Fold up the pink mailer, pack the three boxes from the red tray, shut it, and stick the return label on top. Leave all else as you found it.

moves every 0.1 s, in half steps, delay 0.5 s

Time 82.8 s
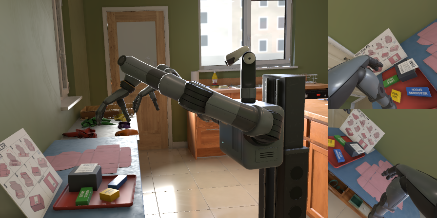C509 R476570666500600500402500478096t517487622i529606624m506607625r482607621e559582701 L448563569499600500598501521096t517513622i529394623m506393625r482393621e526535504

hold
R500494500 L500494500
R500480500e500482500 L500480500e500482500
R502464499e500464500 L501464502e500464500
R502452499e500454500 L502452499e500454500
R502450499e497452499 L502450499e501454502
R500454500e498454501 L500454500e501456502
R500466500e503464501 L500466500e499462498
R500482500e504480499 L500482500e498476497
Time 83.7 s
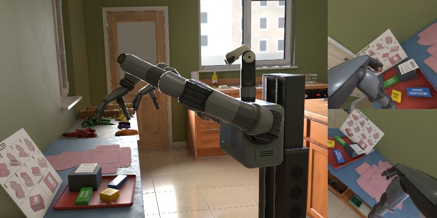C509 R476566666500600500402500478096t517487622i529606624m506607625r482607621e559578701 L448558569499600500598501521096t517513622i529394623m506393625r482393621e526531504

R500496500
hold
hold
hold
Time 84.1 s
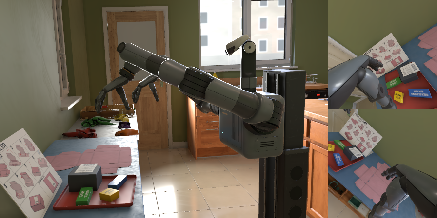C509 R476556666500600500402500478096t517487622i529606624m506607625r482607621e558569701 L448549569499600500598501521096t517513622i529394623m506393625r482393621e526521504

hold
B499500497
B498500490
B496500481
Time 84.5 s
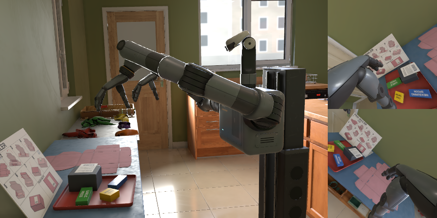C509 R476556666500600500402500478096t517487622i529606623m506607625r482607621e559568701 L448549569499600500598501521096t517513622i529394623m506393625r482393621e526520504

B494500472
R503500505 L503498505 B492500465
B491500457
B490501451
B488501444
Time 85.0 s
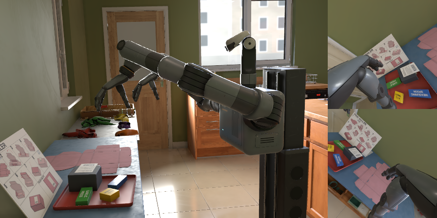C509 R478556668500600500402500480096t517487622i529606623m506607625r482607621e563568702 L449548571499600500598501520096t517513622i529394623m506393625r482393621e525520506

R503498501 L501500502 B486501439
B485501434
B484501429
B484501425
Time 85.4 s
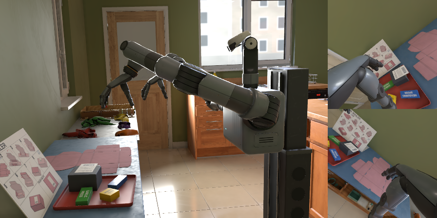C509 R492556682500600500400500491096t517487622i529606623m506607625r482607621e582568706 L452548589499600500600501508096t517513622i529394623m506393625r482393621e520520516

R502500499 L500498500 B483501421
B482502419
B481502417
R504498499 L504498499 B482502417
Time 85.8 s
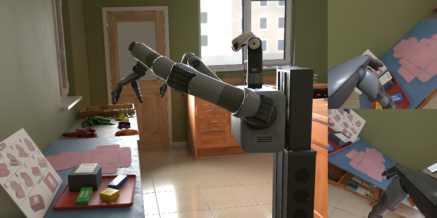C509 R520555701500600500400500510096t517487622i529606623m506607625r482607621e614568708 L463549617499600500599501490096t517513622i529394623m506393625r482393621e516520534

B482502418
B482502418
B482502420
B483502423
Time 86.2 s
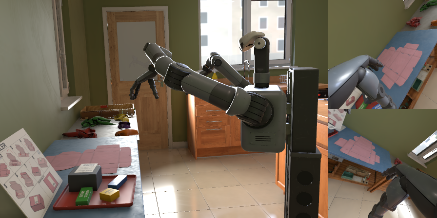C509 R558556718500600500406500533096t517487622i529606623m506607625r482607621e652568701 L483549650500600500594500466096t517513622i529394623m506393625r482393621e515520557

B484502427
B485501431
B485501435
L496500498 B486501440
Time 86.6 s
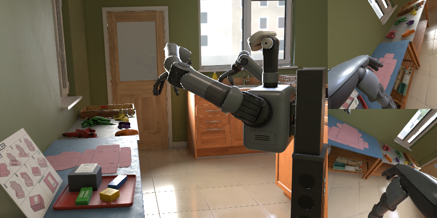C509 R603556724500600500417500556096t517487622i529606623m506607625r482607621e689568685 L513548678499600500583501444096t517513622i529394623m506393625r482393621e520520579

R497500499 B488501446
B490501453
B491501459
B493501466
